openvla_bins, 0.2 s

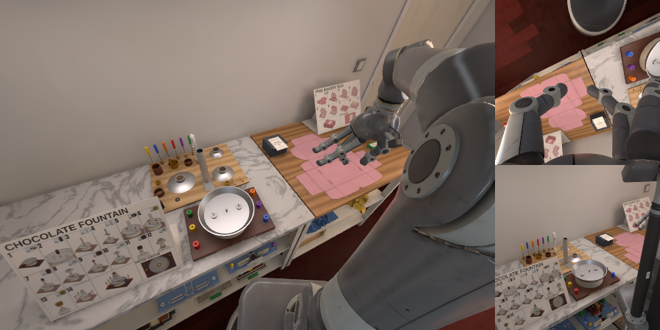R 351 -19 601, 0 70 71, -100 -3 3, 35, tips 0 -31 176, 30 122 159, 0 28 178, -30 122 159. Base. Camera 782, 0 -70 -71

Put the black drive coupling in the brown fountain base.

128 128 128 128 128 128 60 128 128 128 128 128 128 128 128 128 128 128 128 138 128 149
